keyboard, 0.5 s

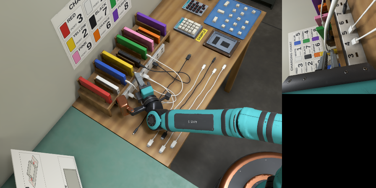R -85 1089 691, -40 0 92, 0 100 0, 11. Camera 1199, -6 87 49, 100 6 0

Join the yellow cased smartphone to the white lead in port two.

> a8 r1 w5 x11
